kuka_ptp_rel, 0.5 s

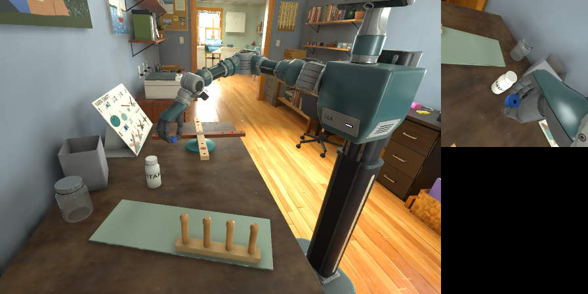R joints 108 74 -118 102 85 -42 12, 557 -327 955, 1 1 -100, 95 30 1, 25, tips 17 29 126, 21 70 127, 3 69 128, -13 77 122, -27 79 110. Torso joints 686. Base. Camera 712 452 1318, -37 -81 -46, -91 40 3

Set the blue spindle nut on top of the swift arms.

PTP_REL {A1 -0.66, A2 17.44, A3 3.98, A4 -0.21, A5 13.93, A6 -6.43, A7 -30.72}
GRIP(10.5)
